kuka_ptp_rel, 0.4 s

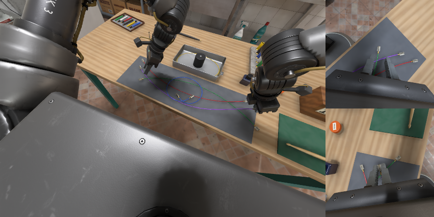R joints 122 13 -131 125 -75 5 81, 461 -273 70, 15 -44 -88, -94 -33 0, 11. L joints 120 10 -137 102 -74 30 103, 481 273 72, -21 42 -88, 89 46 1, 30. Torso joints 614. Base. Camera 108 24 487, 42 17 -89, 38 -92 0

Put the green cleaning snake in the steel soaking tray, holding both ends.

R: PTP_REL {A1 1.21, A2 -0.10, A3 2.54, A4 6.54, A5 0.21, A6 8.32, A7 20.72}
R: GRIP(0.2)
L: PTP_REL {A1 -0.03, A2 -0.03, A3 -0.02, A4 -0.07, A5 0.00, A6 0.02, A7 -0.04}
